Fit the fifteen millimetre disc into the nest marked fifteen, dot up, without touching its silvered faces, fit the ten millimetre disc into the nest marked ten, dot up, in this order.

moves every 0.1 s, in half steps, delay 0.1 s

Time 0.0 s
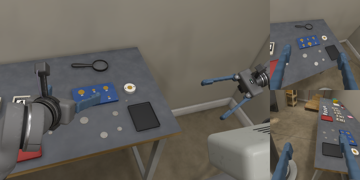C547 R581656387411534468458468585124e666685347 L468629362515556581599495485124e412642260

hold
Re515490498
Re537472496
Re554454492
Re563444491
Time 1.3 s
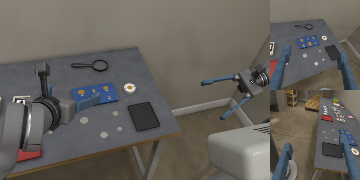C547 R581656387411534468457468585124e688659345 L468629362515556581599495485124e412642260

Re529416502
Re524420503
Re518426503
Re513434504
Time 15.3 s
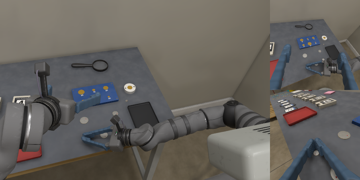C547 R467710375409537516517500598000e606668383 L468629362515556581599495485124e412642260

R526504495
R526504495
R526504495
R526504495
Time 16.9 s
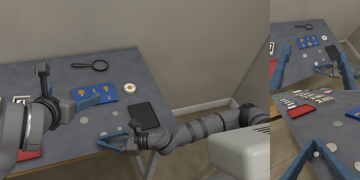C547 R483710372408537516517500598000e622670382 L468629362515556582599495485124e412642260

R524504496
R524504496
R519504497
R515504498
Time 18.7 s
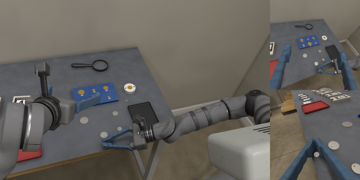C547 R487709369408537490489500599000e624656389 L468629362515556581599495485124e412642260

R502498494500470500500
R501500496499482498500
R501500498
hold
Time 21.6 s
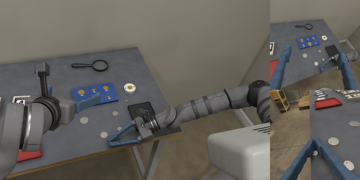C547 R494710370412537471469500595000e625648392 L468629362515556581599495485124e412642260

R524504509
R524504509
R526504510
R526504510
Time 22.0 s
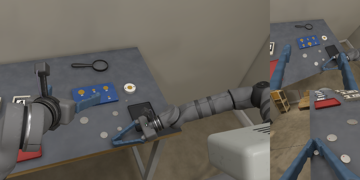C547 R497710371412536471469500595000e629648391 L468629362515556582599495485124e412642260

R526504510
R528504510
R526504510
R526504510
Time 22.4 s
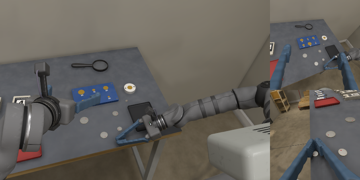C547 R501710373412536471469500595000e632647391 L468629362515556582599495485124e412642260

R526504510
R526504510
R526504510
R526504510
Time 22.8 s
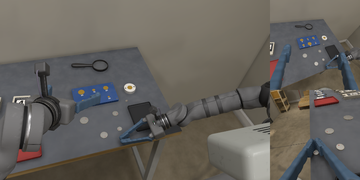C547 R505710374412537471469500595000e636646390 L468629362515556581599495485124e412642260

R524504509
R524504509e517490499
R524504509e517490499
R524504509e518490497
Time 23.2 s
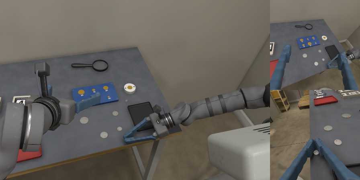C547 R509710375412537471469500595000e639645390 L468629362515556582599495485124e412642260

R526504510e519492497
R526504510
R526504510
R524504509
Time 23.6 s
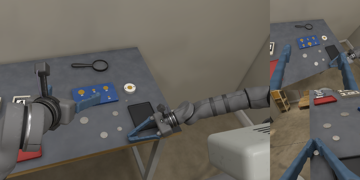C547 R512710377412537471469500595000e642644389 L468629362515556581599495485124e412642260

R524504509
R524504509
R526504510
R526504510
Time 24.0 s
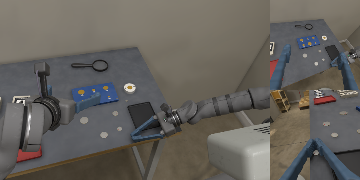C547 R516710378411536471469500595000e645644388 L468629362515556582599495485124e412642260

R526504510
R526504510
R526504510
R526504510
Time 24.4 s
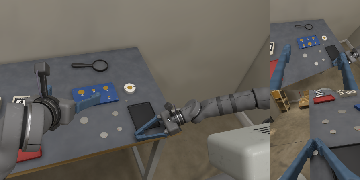C547 R520710379412537471469500595000e648643387 L468629362515556582599495485124e412642260

R524504509
R521504508
R515504506
R509504505
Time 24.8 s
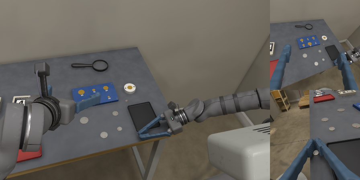C547 R523710380412537471469500595000e651642386 L468629362515556582599495485124e412642260

R507504504
hold
hold
hold
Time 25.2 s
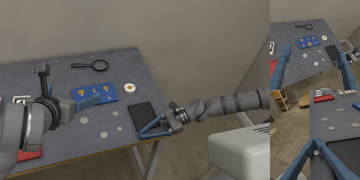C547 R524710381412537471468500595000e651642386 L468629362515556581599495485124e412642260

R505504504
R507504504
R513504506
R516504509
R520504510
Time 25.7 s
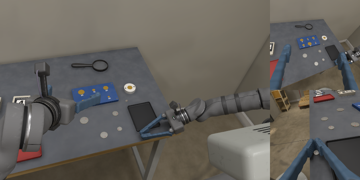C547 R525710381412537471468500595000e652642386 L468629362515556582599495485124e412642260

R524504511
R524504509
R524504509
R524504509
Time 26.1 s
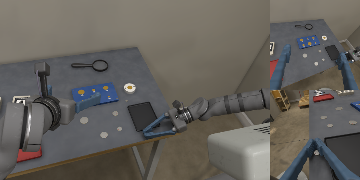C547 R528710382412537471469500595000e654641385 L468629362515556581599495485124e412642260

R526504510e514490496
R526504510e514488496
R524504509e514490496
R524504509e514496494
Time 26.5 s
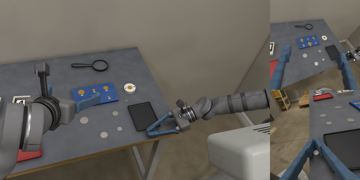C547 R532710384412537471468500595000e656640384 L468629362515556581599495485124e412642260

R524504509
R526504510
R524504509
R524504509
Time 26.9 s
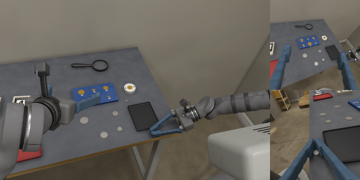C547 R536710385412537471469500595000e659639383 L468629362515556582599495485124e412642260

R524504509
R526504510
R526504510
R524504509
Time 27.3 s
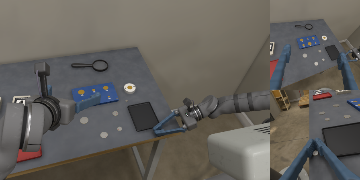C547 R539710386412537471469500595000e661639381 L468629362515556582599495485124e412642260

R524504509
R524504509
R523504508
R524504509
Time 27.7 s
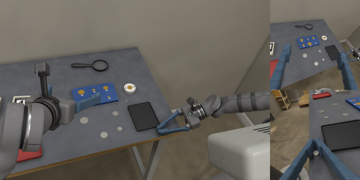C547 R543710388412537471469500595000e664638380 L468629362515556582599495485124e412642260

R524504509
R526504510
R524504509
R524504511
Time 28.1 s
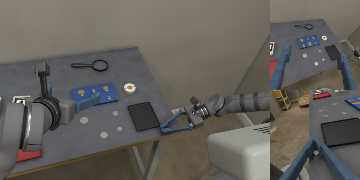C547 R547710389412537471469500595000e666638379 L468629362515556582599495485124e412642260

R526504510
R526504510e510488494
R526504510e510488494
R524504509
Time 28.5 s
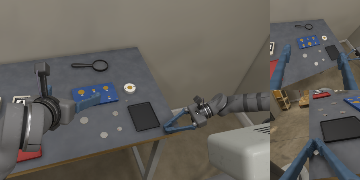C547 R551710390412537471469500595000e668637378 L468629362515556582599495485124e412642260

R524504509
R524504509
R524504509
R524504509
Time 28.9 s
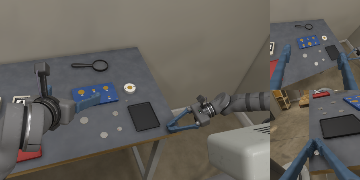C547 R554710391412537471468500595000e669636377 L468629362515556582599495485124e412642260

R524504509
R524504509
R524504509
R521504508
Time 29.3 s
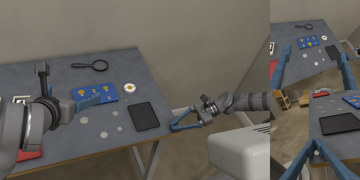C547 R557710393412537471469500595000e671636375 L468629362515556581599495485124e412642260

R517504507
hold
hold
hold
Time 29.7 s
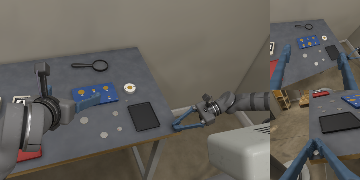C547 R560710393412537471468500595000e672636375 L468629362515556581599495485124e412642260

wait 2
R501502502
R499500502
R498498501500502500500
R494496500500506500500
R493494502500518500500
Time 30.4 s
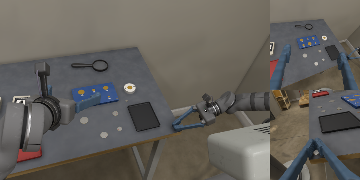C547 R560710394412537471469500595000e672635374 L468629362515556581599495485124e412642260

R495494505500530500500
R498496508500540500500
R499498510500544500500
R499498510500546500500
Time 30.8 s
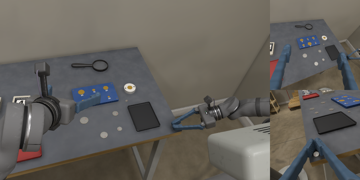C547 R559709395408537488487500599000e677636370 L468629362515556581599495485124e412642260

R501500511500546500500
R502500509500540500500
R502500507500532500500
R503498505502528501500
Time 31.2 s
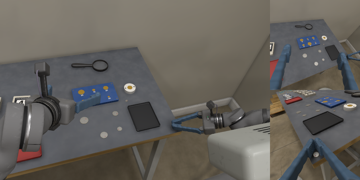C547 R558709396408537511513500599000e684640362 L468629362515556582599495485124e412642260

R501500504502526501500
R503500505500524500500
R503500505500524500500
R503500505500522500500
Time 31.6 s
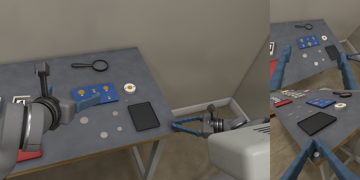C547 R559709397411537525527500596000e687648354 L468629362515556582599495485124e412642260

R501500504500524500500
R500498506500524500500
R502498507502522501500
hold
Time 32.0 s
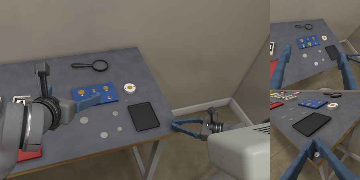C547 R559709398415538537540500592000e688658346 L468629362515556582599495485124e412642260

hold
R499500502500502500500
hold
hold
R500502500
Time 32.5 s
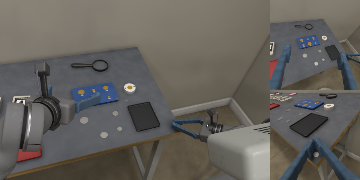C547 R559709398417538541544500590000e688662342 L468629362515556581599495485124e412642260

R500504500
R501506498
R501508498
hold
R500506500
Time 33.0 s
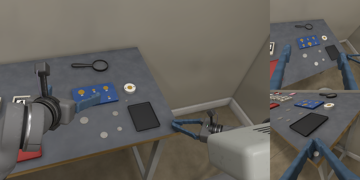C547 R559710398417538541544500590000e688663341 L468629362515556581599495485124e412642260

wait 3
R502504501
hold
R505502497
R509502496
R512502493
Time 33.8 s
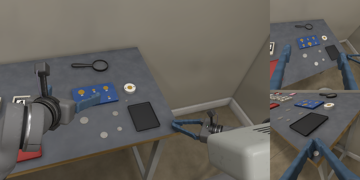C547 R559710398417537541544500590000e688663341 L468629362515556581599495485124e412642260

R512502493
R510502493
R510502493
R511502491
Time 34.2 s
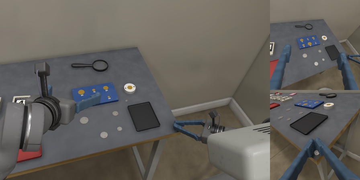C547 R561710397417537541544500590000e689662340 L468629362515556581599495485124e412642260

R510502493
R510502494
hold
hold
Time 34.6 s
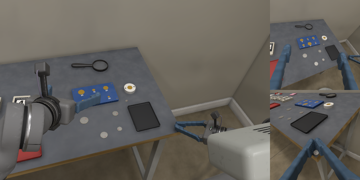C547 R563710396417537541544500590000e690661338 L468629362515556581599495485124e412642260

hold
R502502499
hold
R505502497
R505502495
R507502496
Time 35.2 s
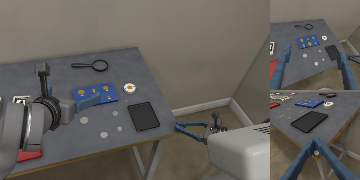C547 R563710396417537541544500590000e691661338 L468629362515556581599495485124e412642260

R507502496
R507502496
hold
R505502497
